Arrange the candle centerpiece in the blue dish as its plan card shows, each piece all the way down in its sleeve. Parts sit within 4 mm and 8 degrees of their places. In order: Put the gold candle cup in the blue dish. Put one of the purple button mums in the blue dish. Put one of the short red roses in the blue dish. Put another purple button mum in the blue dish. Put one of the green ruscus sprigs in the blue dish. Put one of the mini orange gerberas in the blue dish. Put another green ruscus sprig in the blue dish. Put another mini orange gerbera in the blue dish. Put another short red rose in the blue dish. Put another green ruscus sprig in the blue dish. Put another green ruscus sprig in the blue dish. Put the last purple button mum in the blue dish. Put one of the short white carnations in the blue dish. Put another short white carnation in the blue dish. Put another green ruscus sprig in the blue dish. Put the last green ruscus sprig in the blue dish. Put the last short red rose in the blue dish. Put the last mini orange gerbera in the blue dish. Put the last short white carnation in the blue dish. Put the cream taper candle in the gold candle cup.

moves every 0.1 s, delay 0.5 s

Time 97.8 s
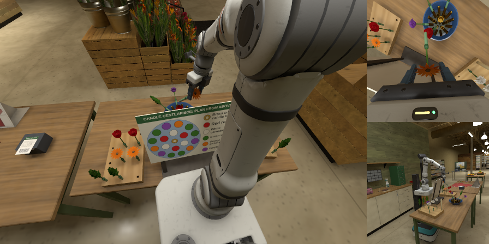C554 R515617372485599498573513567058e527514291 E486554

R504558509498505502500
R499556510
R495552510
R492539509
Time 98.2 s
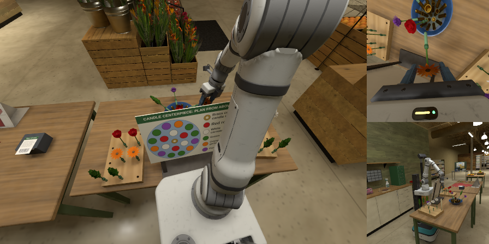C554 R528636375476597495581523553058e532518305 E486554

R491525508
R494512506
R497505503
hold
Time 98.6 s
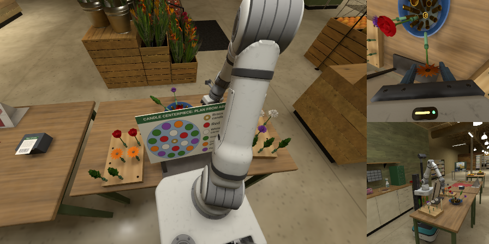C554 R530659379473596493584527548058e536527325 E486554

R500500500
hold
hold
R498501501
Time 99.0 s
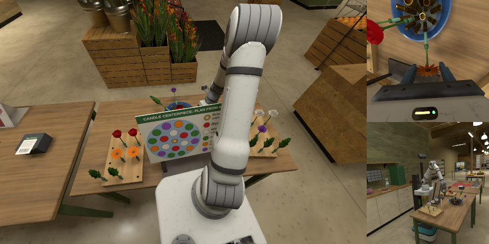C554 R527668381473596493584526548058e536533335 E486554

R496502502
R494505504
R493508506
R491513509
R489517510
R490515509
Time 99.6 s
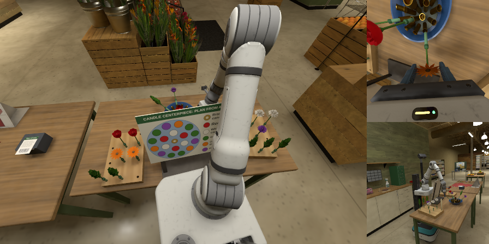C554 R527669382473596494584526548058e535534336 E486554

R493511507
R496505504
hold
hold
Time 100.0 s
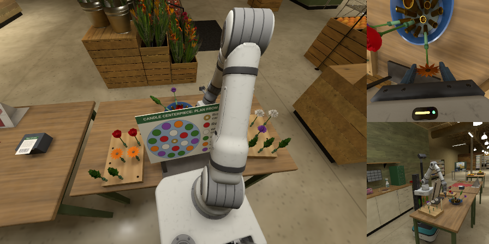C554 R524672384473596493584526548058e534536339 E486554

hold
R500501500500500500511
hold
hold
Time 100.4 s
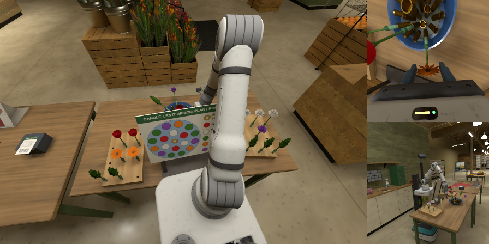C554 R521677387473596493584526548058e532540343 E486554

hold
R501495500
R504486501
R507477501
R510470502
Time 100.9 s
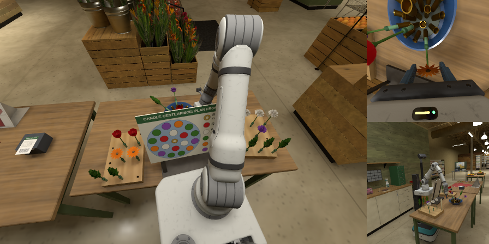C554 R521677387474596493584526548064e532540343 E486554

R519470503500500499497
R534474504500499498500
R548480502499498496500
R555485499498497494497
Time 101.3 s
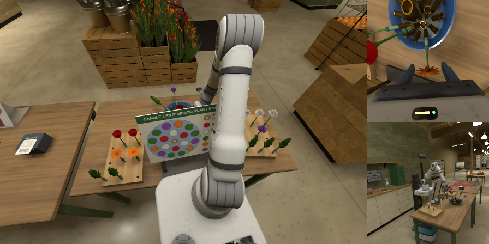C554 R521675387474596493584526548069e533539342 E486554

R557487496497496491497
R558489491497495490500
R557489486497495490497
R555489479497495490500
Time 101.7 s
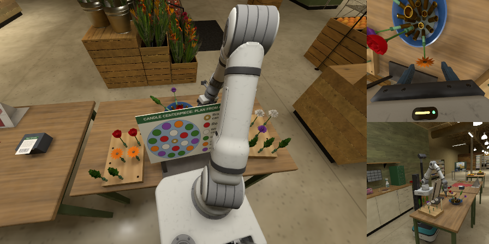C554 R529663389475597494584525548069e536534335 E486554

R551489471497495489497
R546489463497495489500
R540490457497495489497
R535491452496495490500
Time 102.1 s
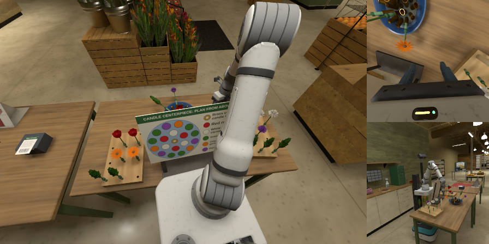C554 R551658387485598490583518552063e543532332 E486554

R529492449496495490500
R525493447496496492500
R521497447497497494500
R518502451498498496500
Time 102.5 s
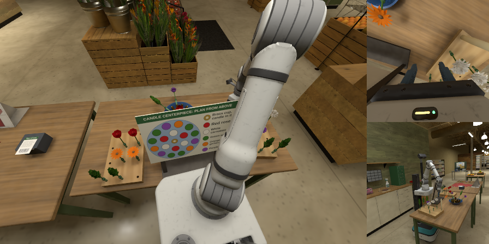C554 R572653376499599486582509557057e548528325 E486554

R513507463499499498497
R507510478499500499497
R503511490
R501508497
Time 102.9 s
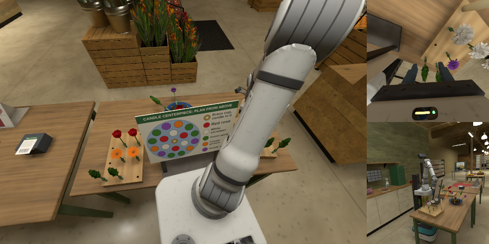C554 R584650357512598482579502562054e548523313 E486554

R501504499
hold
hold
hold
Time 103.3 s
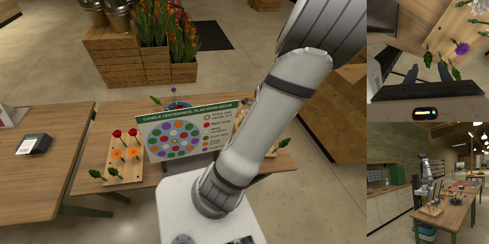C554 R590651342516597481578500563051e549521307 E486554

R501502500
R502506499
R504516497500499500500
R505526495500499500497
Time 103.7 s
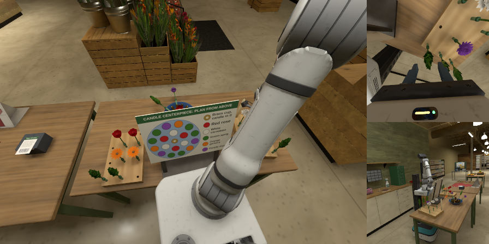C554 R590654341516597480578500563051e550521308 E486554

R506532494
R506532494500500500497
R504525495
R502516496500500500497
R501508498
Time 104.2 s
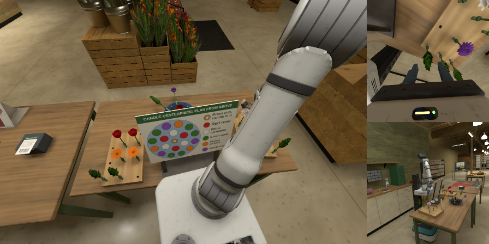C554 R591657341516597480577500563051e552522310 E486554

R500503499500500499497
hold
R499499500500500500497
hold
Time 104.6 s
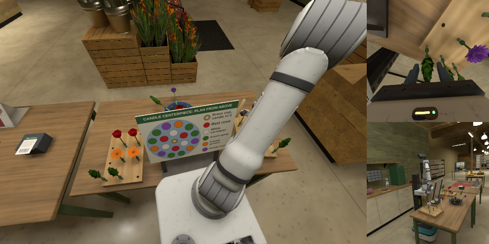C554 R593669338516597480577501564046e559528318 E486554

R500500500500500500497
R500500500500500500497
R500495500500500500497
R501486499500500500497
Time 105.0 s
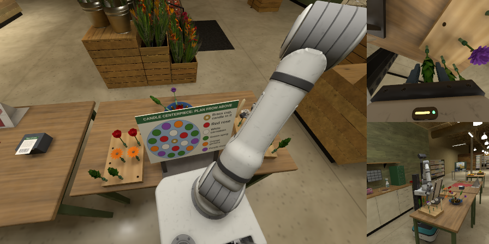C554 R594671338517596480577500564040e561529319 E486554

R500476499500500500497
R500467500500500500497
R496466508500500501497
R489472520500499502497
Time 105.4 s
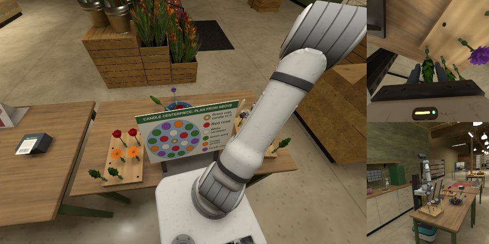C554 R593671338517597480577500564038e561529319 E486554

R482480534499496504497
R476485544498493507497
R474489548498490510500
R472492549498487513500
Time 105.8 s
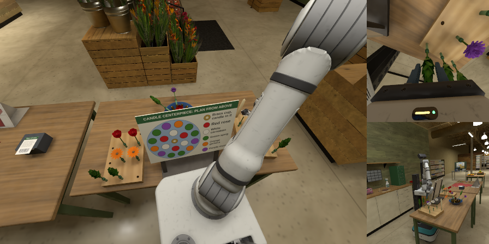C554 R594663338517597480577500564037e556525313 E486554

R473495549499486515497
R472496549499486516500
R472498549500486515500
R472500549501485515500
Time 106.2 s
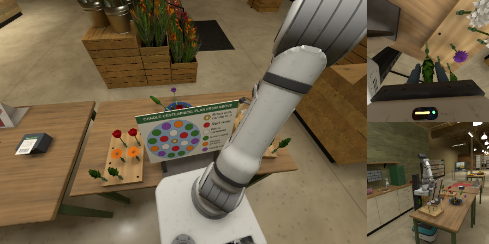C554 R587653349513597479574504567037e550523312 E486554

R473502549502485515500
R473504549502486516500
R473505549502486516500
R473507549503486515500
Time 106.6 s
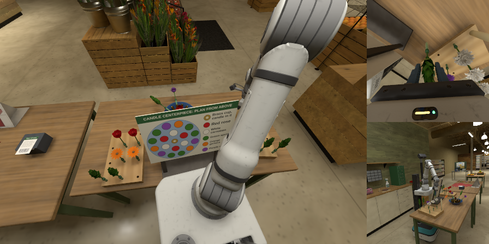C554 R576650369498598478558519579037e549527322 E486554

R473509548504486515500
R472511548504487515500
R472513548504489513500
R471515548503491511500
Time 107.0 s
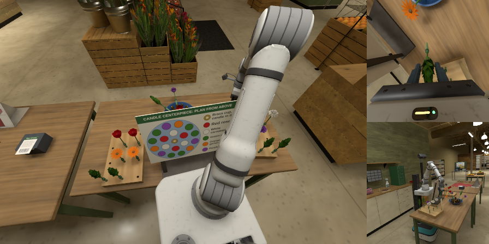C554 R565651388483596477536527589037e550535334 E486554

R472517542503494507500
R473519534502497504500
R478518522
R483517509
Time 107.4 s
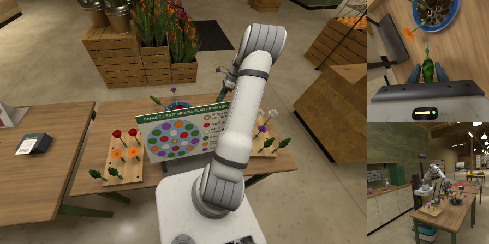C554 R556653405470592476515529594037e550548348 E486554

R490512500
R495507498
R499503499
hold
